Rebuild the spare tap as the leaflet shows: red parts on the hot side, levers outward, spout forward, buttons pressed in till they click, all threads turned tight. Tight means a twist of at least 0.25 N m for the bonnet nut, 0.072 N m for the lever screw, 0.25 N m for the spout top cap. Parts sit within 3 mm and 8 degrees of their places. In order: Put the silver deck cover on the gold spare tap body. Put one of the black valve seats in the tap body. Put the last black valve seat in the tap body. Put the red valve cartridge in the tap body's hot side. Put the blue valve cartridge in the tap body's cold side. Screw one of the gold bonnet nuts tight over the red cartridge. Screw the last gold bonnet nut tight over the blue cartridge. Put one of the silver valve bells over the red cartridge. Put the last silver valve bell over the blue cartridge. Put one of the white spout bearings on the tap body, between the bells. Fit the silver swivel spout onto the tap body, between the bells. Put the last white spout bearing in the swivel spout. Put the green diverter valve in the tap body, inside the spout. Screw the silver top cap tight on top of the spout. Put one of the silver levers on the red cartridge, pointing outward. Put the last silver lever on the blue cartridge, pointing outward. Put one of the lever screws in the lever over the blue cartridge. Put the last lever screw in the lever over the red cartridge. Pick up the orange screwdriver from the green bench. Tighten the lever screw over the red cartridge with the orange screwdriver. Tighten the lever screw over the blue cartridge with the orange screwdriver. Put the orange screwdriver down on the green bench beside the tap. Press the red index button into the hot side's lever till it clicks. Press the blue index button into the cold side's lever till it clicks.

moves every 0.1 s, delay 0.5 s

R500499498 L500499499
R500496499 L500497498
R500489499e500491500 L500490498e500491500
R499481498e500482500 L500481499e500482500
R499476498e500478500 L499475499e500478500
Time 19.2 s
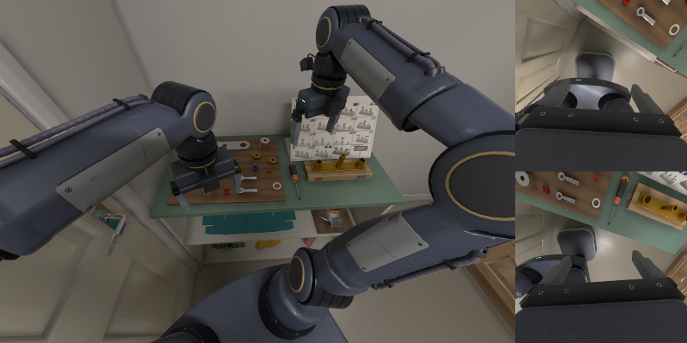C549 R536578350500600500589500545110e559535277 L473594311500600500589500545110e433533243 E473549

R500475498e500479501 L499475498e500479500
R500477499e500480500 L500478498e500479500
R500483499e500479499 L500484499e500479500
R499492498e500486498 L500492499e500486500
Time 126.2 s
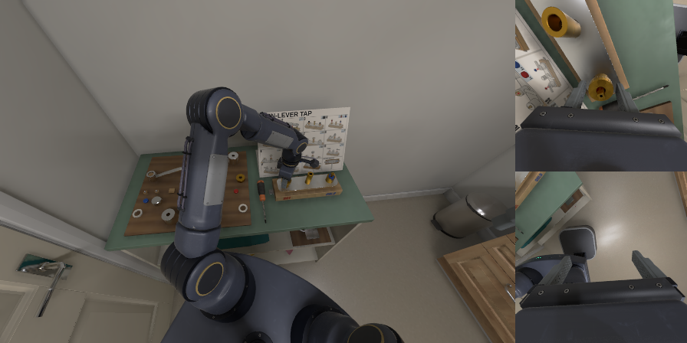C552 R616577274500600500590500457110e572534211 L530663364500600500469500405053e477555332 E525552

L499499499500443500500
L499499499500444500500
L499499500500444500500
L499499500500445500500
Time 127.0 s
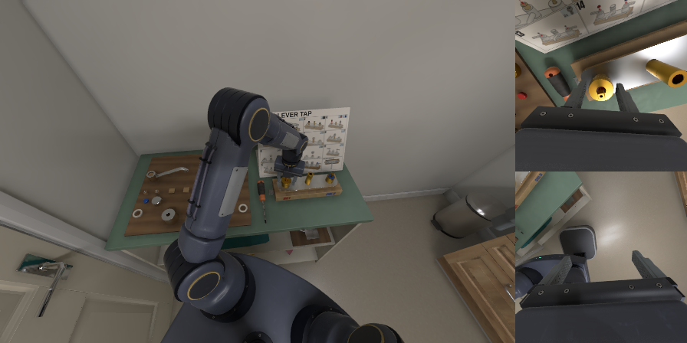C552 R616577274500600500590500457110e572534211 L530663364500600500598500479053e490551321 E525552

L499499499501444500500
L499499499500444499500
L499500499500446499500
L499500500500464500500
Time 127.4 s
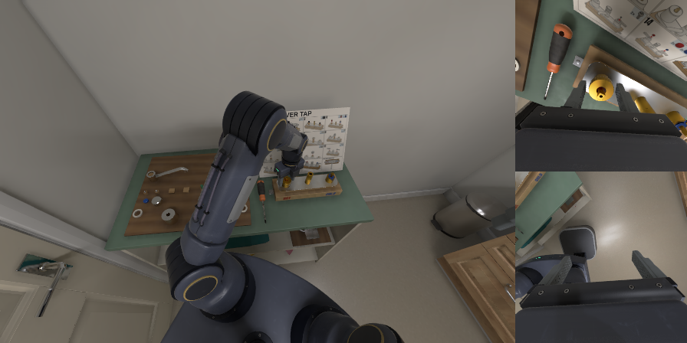C552 R616577274500600500590500457110e572534211 L530663364500600500587500549053e497551316 E525552

L499500499500485500500
hold
L499499500500500500460
L499499500500500500460
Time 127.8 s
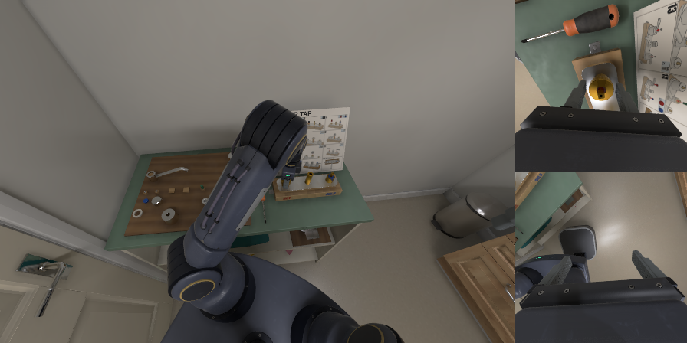C552 R616577274500600500590500457110e572534211 L530663364500600500511500599053e505552310 E525552

L499500499500501500460
L499500499
L499499499500500500490
L499499499500500500490
L499499499500501500490
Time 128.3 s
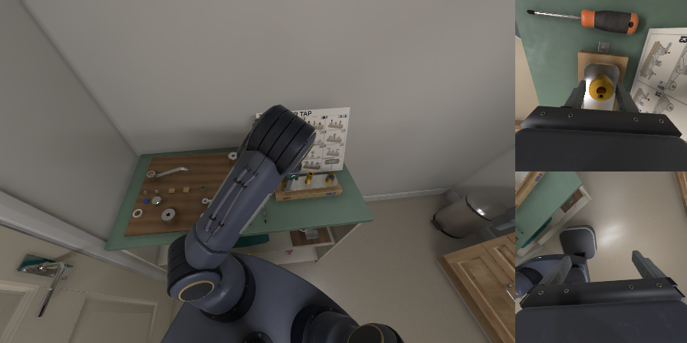C552 R616577274500600500590500457110e572534211 L530663364500600500488500599053e508553308 E525552

L499499499500518500500
L498499499500541500500
L498499499500553500500
L498499499500556500500
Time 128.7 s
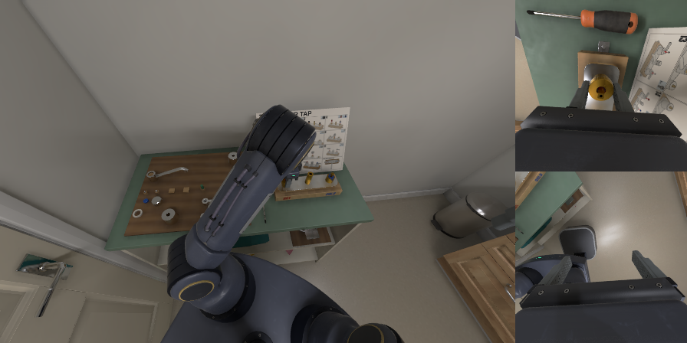C552 R616577274500600500590500457110e572534211 L530663364500600500488500599042e508553308 E525552

L499499500500556500500
L499499500500556500500
L499499500500555500500
L499499500500556500500
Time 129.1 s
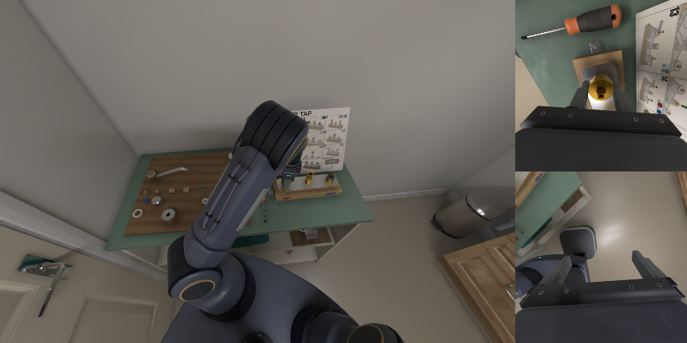C552 R616577274500600500590500457110e572534211 L530663364500600500527500596042e506552310 E525552

L499499500500555500500
L499499500500555500500
L499499500500555500500
L499499500500556500500
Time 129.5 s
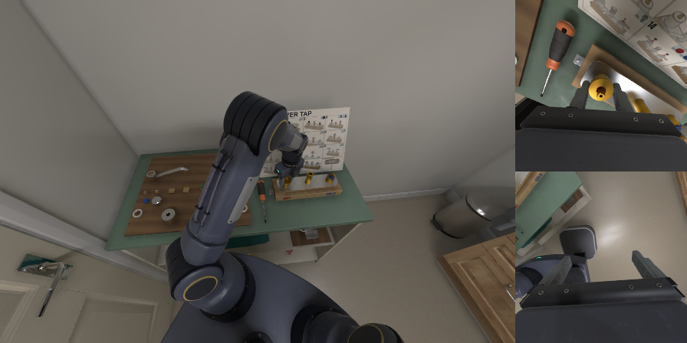C552 R616577274500600500590500457110e572534211 L530663364500600500584500555042e498551316 E525552

L499499500500556500500
L499499500500555500500
L499499500500555500500
L499499499500556500500
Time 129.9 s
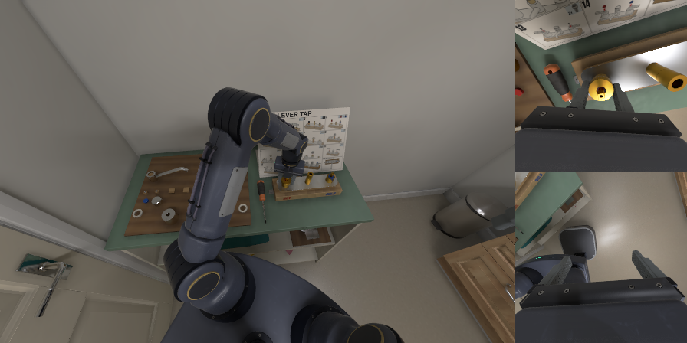C552 R616577274500600500590500457110e572534211 L530663364500600500594500466042e490551321 E525552

L499500499500555500500
L499500499500556500500
L499500499500554500500
L499500499500555500500
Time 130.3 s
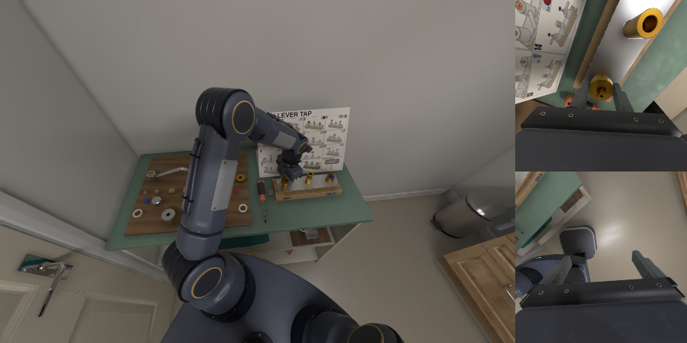C552 R616577274500600500590500457110e572534211 L530663364500600500547500412042e484552327 E525552

L499500499500556500500
L499500499500554500500
L499499499500544500500
L499499499500529500500
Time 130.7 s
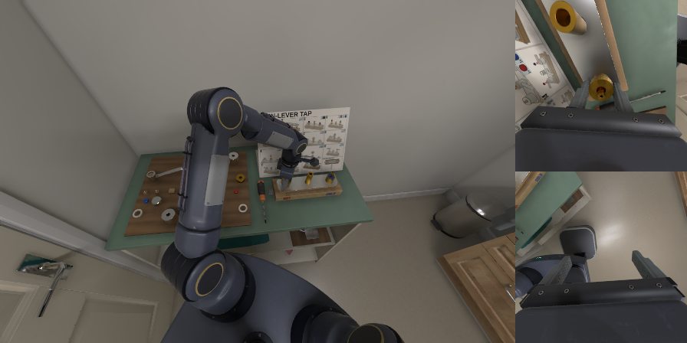C552 R616577274500600500590500457110e572534211 L530663364500600500458500409042e477555331 E525552

L499500499500515500500
L499499499500507500500
hold
hold
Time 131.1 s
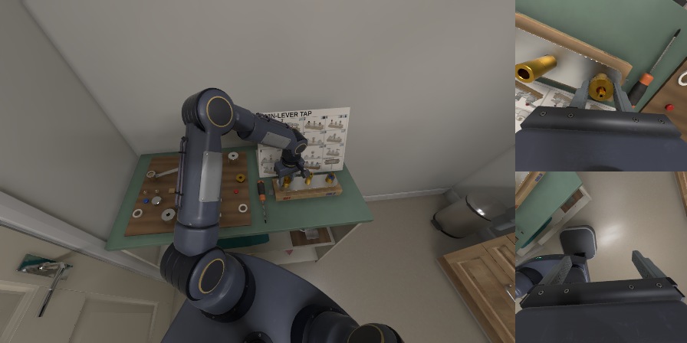C552 R616577274500600500590500457110e572534211 L530663364500600500409500459042e472559336 E525552

L499499499500502500512
L499498499
L499491498
L499482499500501500500
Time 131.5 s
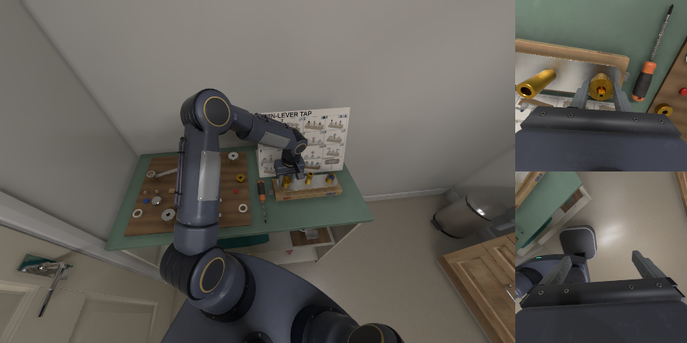C552 R616577274500600500590500457110e572534211 L530663364500600500401500483041e471560337 E525552

L496474500500496500500
L492473502500490500505
L482481504500481500500
L472491507500473500500
L468499509500469500500
L468504508500467500500
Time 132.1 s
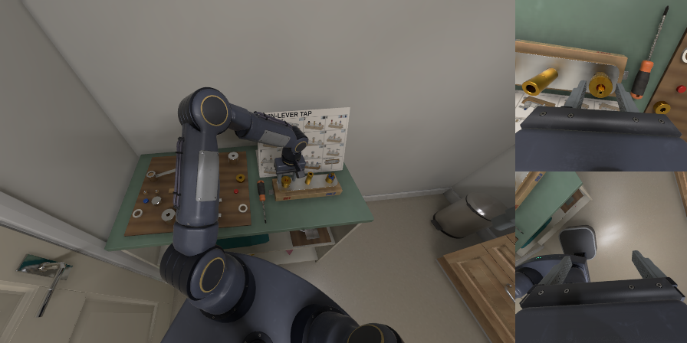C552 R616577274500600500590500457110e572534211 L529661364500600500401500484053e470558335 E525552

L470507508500467500500
L471508507500467500500
L473508507500467500500
L473509507500467500500
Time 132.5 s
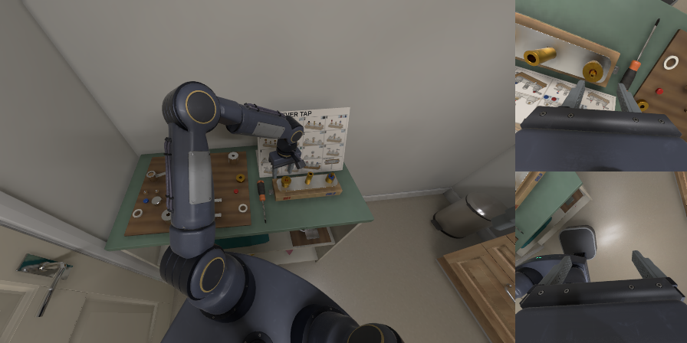C552 R616577274500600500590500457110e572534211 L524652365500600500407500464058e464553331 E525552

L474509507500467500500
L474509507500467500500
L474509506500468500500
L473510506500468500500
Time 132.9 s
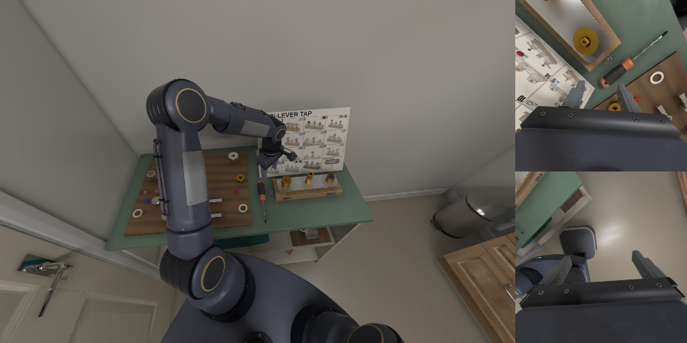C552 R616577274500600500590500457110e572534211 L510654370500600500439500421058e460551328 E525552

L471511507500467500500
L470513508500467500500
L472514508500470500500
L473516507500473500500
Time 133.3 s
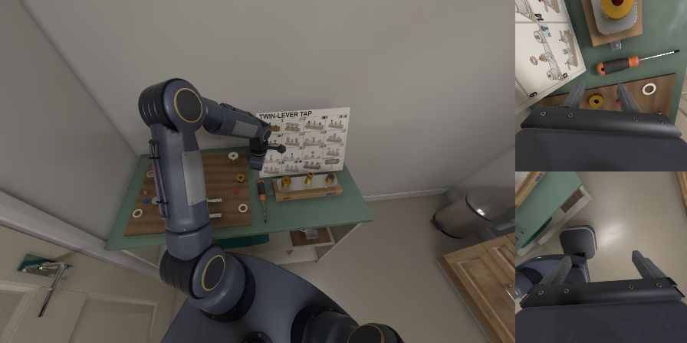C552 R616577274500600500590500457110e572534211 L499658373500600500485500401058e458550328 E525552

L482516504500482500500
L491515501500491500500
L497510500500496500500
L499505499
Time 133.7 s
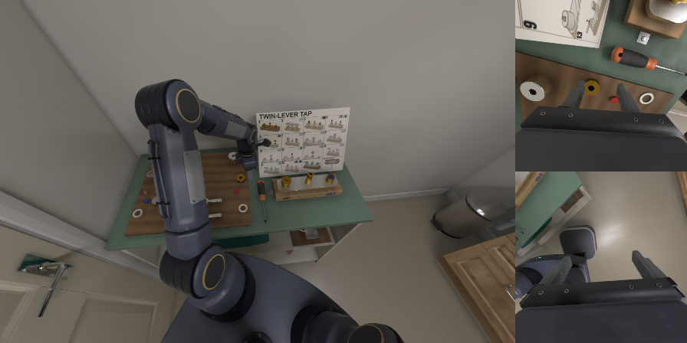C552 R616577274500600500590500457110e572534211 L488663376500600500527500404058e457551328 E525552

hold
hold
hold
L500503500
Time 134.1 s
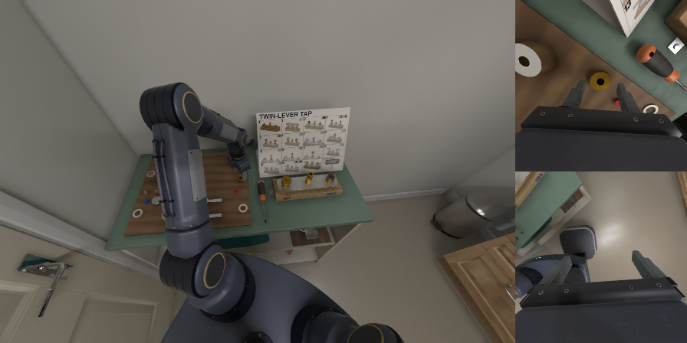C552 R616577274500600500590500457110e572534211 L479670379500600500559500419058e457553331 E525552

L500507500501500501500
L500510500
L501511499
L500510499
L499508499
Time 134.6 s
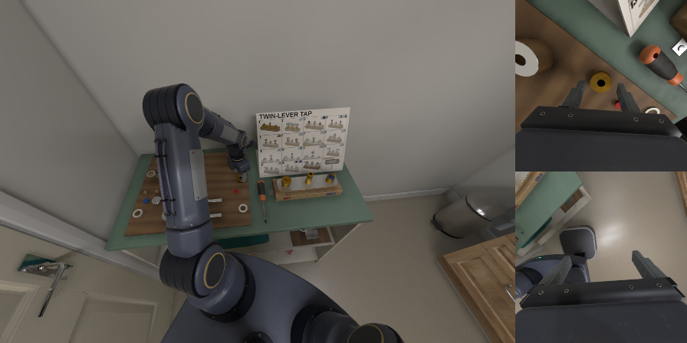C552 R616577274500600500590500457110e572534211 L479672379500600500560500420058e457554332 E525552

L499504499
L500501499
hold
L500499499500500500460
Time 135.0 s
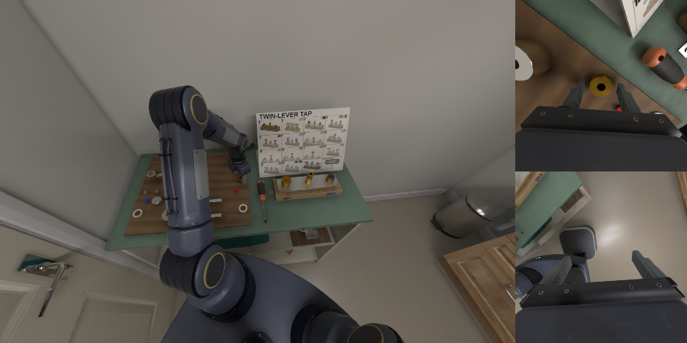C552 R616577274500600500590500457110e572534211 L479676379499600500560501420058e458556334 E525552

L500499499500500500460
L500499499500500500460
L500499500500500500460
L499499500500500499460
L499499499500500499490
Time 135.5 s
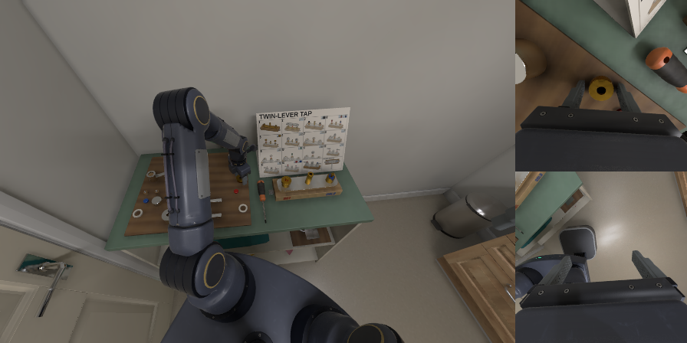C552 R616577274500600500590500457110e572534211 L479678379499600500560501420058e459558335 E525552

L499499499500500500490
L500499499500500500490
hold
hold
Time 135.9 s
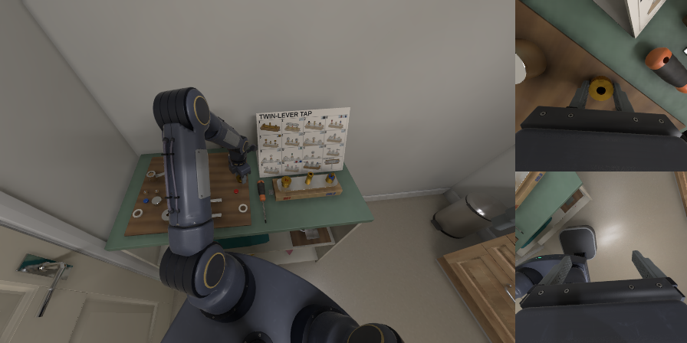C552 R616577274500600500590500457110e572534211 L479678379499600500560501420042e459558335 E525552

hold
hold
hold
L501492499501498500500
L505483498501494500500
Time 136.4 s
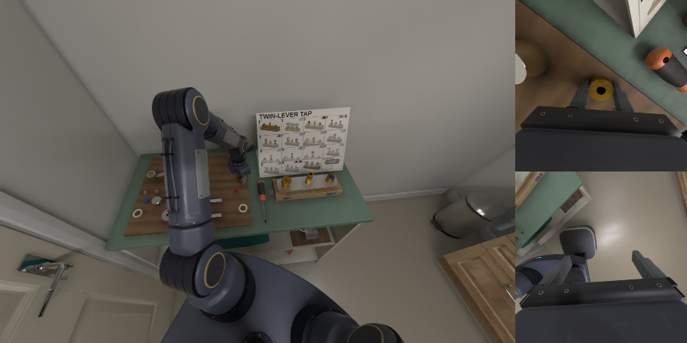C552 R616577274500600500590500457110e572534211 L479678379500600500560500420042e458558335 E525552

L518474497500486500500
L532468496500479500500
L543470495500473500500
L547475495500469500500
L546482495499468500500
L546484495500468500500
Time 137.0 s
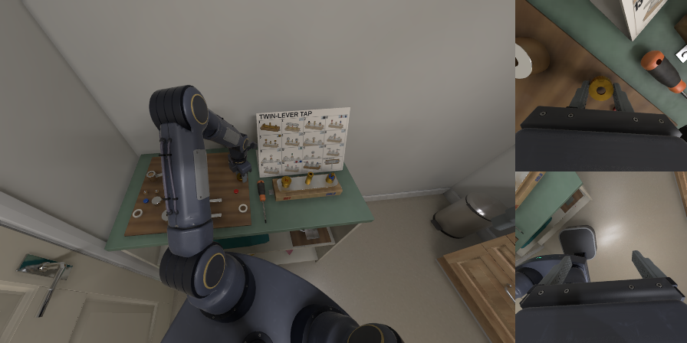C552 R616577274500600500590500457110e572534211 L481674379500600501565501424042e459556333 E525552

L544485495500468500500
L541486495500468499500
L541486495500468499500
L541486495500468499500
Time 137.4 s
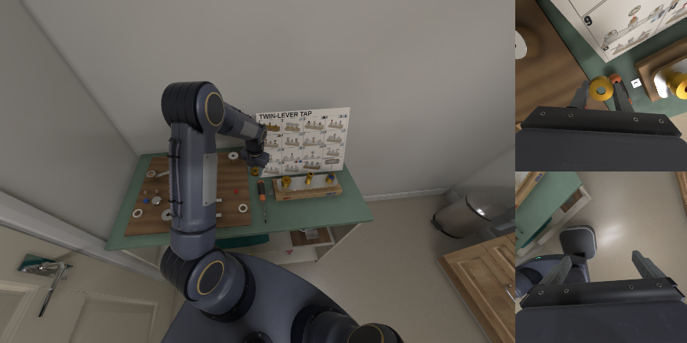C552 R616577274500600500590500457110e572534211 L496663377500600501587501451042e469550328 E525552

L540487496501468499500
L539487496501468500500
L539487495500468500500
L540487495500468499500
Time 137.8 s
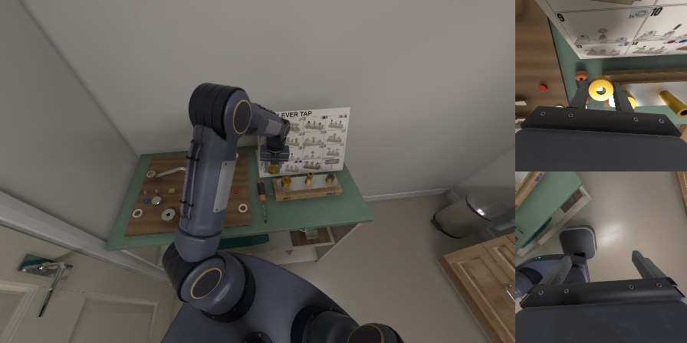C552 R616577274500600500590500457110e572534211 L518656375500600500600500504042e482550324 E525552

L541486495500468499500
L542486495500468500500
L544486495500468500500
L546487495500467499500
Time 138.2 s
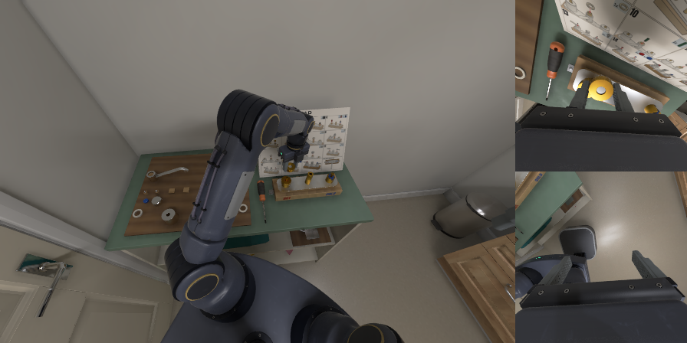C552 R616577274500600500590500457110e572534211 L535651373499600501587500549042e495551319 E525552

L548493495500469499500
L548500495500470500500
L538514496501475500500
L525524497501480499500
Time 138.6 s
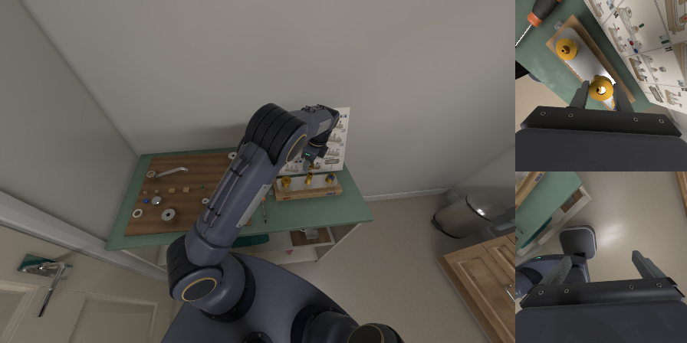C552 R616577274500600500590500457110e572534211 L551646372499600500560500580042e507556315 E525552

L512526499500487499500
L503521500500493499500
L499513500
L499505499
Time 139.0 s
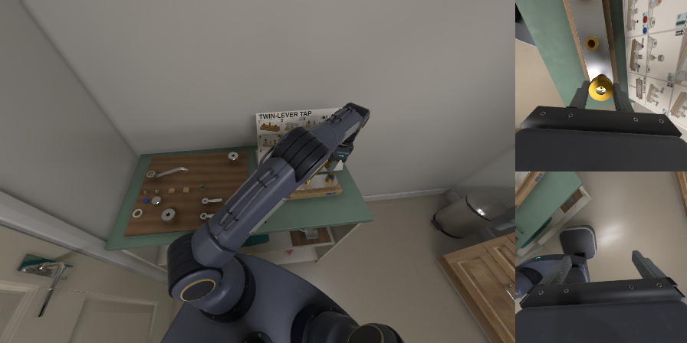C552 R616577274500600500590500457110e572534211 L574644369499600500512500599042e520568314 E525552

hold
hold
hold
hold
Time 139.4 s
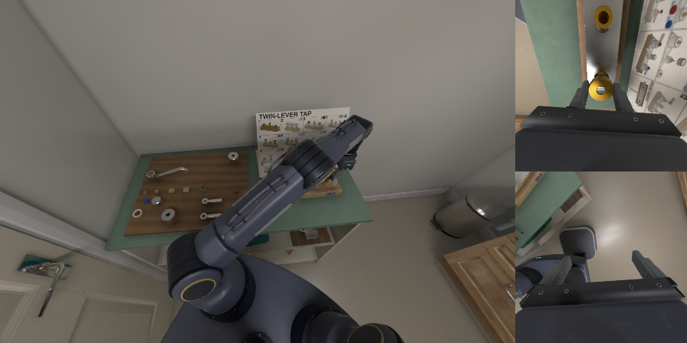C552 R616577274500600500590500457110e571534211 L579653369499600500496500600042e525577315 E525552

hold
L497499500
hold
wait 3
L498500500500499500500
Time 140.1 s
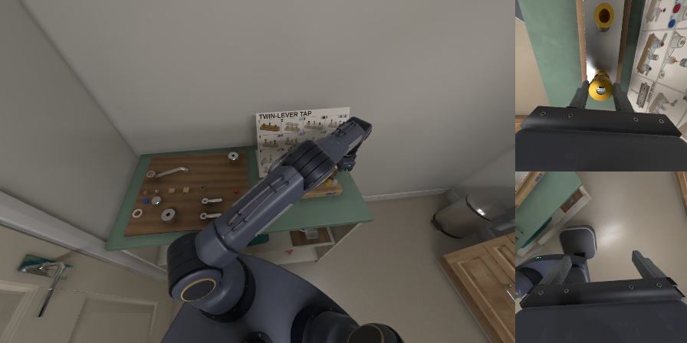C552 R616577274500600500590500457110e572534211 L579655369500600500495500600042e526577315 E525552

L498502500
L498504500
L499505499
L499505499
L499505499
L498504499
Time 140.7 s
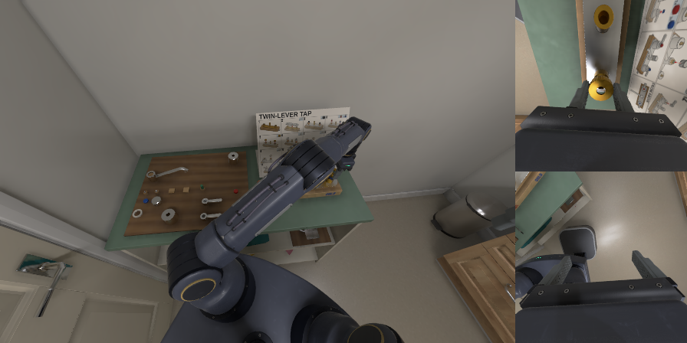C552 R616577274500600500590500457110e572534211 L579655369500600500495500600042e526577315 E525552

L498505499
L499505500
L499505500
L498504500
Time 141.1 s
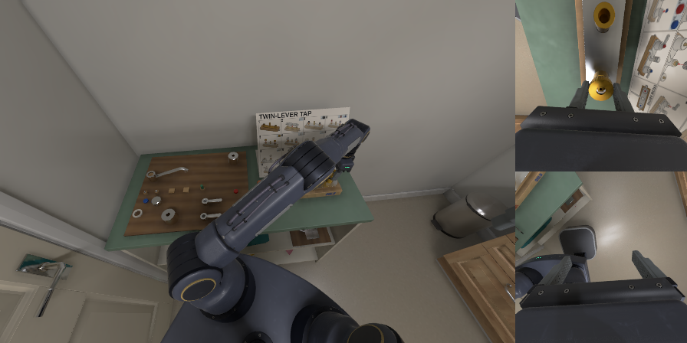C552 R616577274500600500590500457110e572534211 L579658369500600500495500600042e526578315 E525552

L498503499
hold
hold
L499500499500522500500
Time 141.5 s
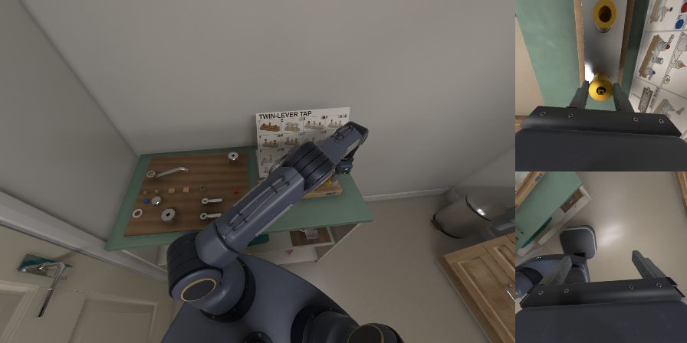C552 R616577274500600500590500457110e572534211 L579660369500600500495500600042e526579315 E525552

L499500499500544500500
L499500499500552500500
L499500499500553500500
L499500499500554500500
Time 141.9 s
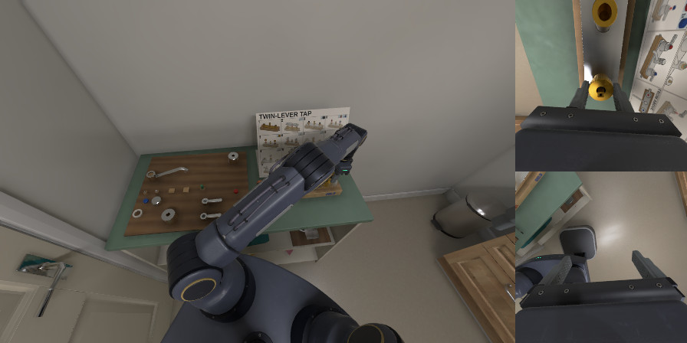C552 R616577274500600500590500457110e572534211 L579662369500600500495500600042e526580315 E525552

L498500499500555500500
L498500499500553500500
L498500499499553500500
L498500499499554500500e497502505
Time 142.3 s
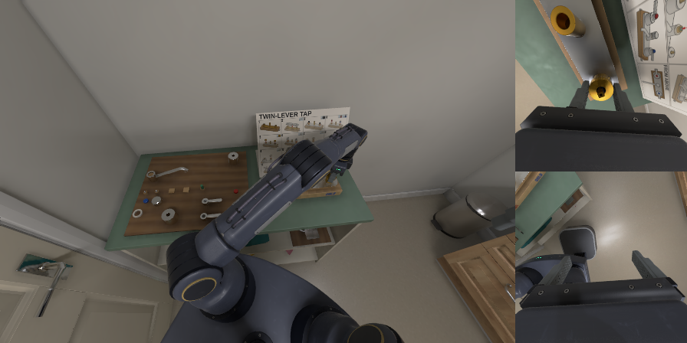C552 R616577274500600500590500457110e572534211 L579662369500600500544500590042e525579317 E525552

L498500499500553500500
L498500499500554500500
L498500499500554500500
L498500499500553500500
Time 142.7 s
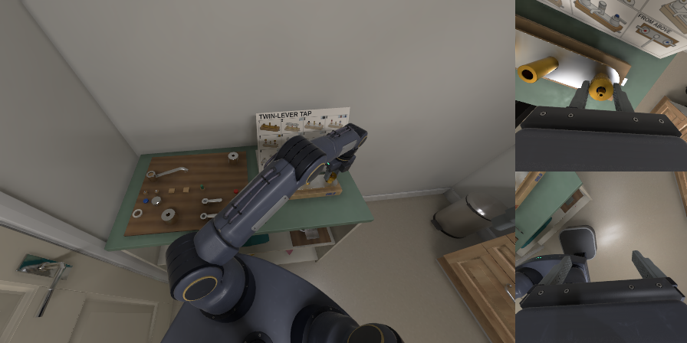C552 R616577274500600500590500457110e572534211 L579662369500600501595500530042e522579320 E525552

L498500499500554500500
L498500499500554500500
L498500499500553501500
L498500499500554501500
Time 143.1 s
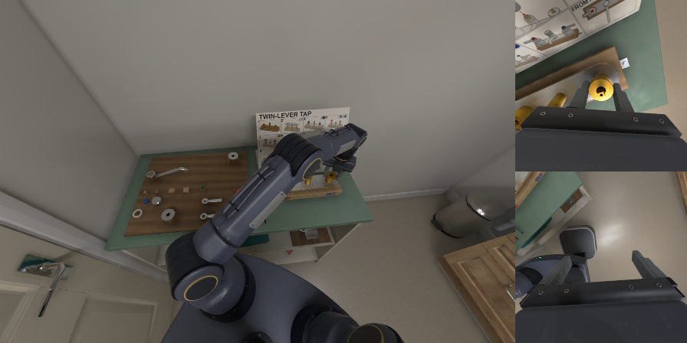C552 R616577274500600500590500457110e571534211 L579662369500600500588500452042e521579322 E525552

L498500499500554500500
L498500499500553500500
L498500499500554500500
L498500500500553500500
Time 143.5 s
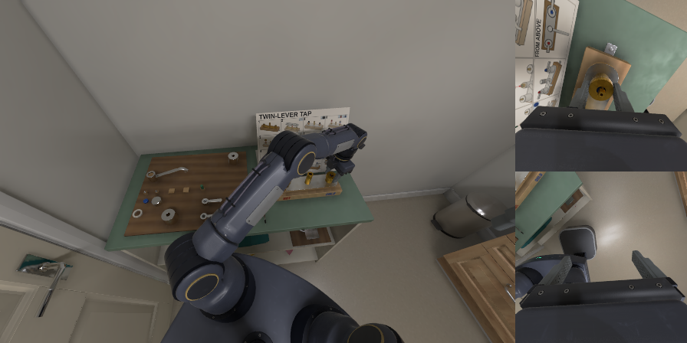C552 R616577274500600500590500457110e571534211 L579662369500600500528500404042e518579325 E525552

L498500500500554500500
L498500500500553500500
L498500500500553500500
L498500500500554500500
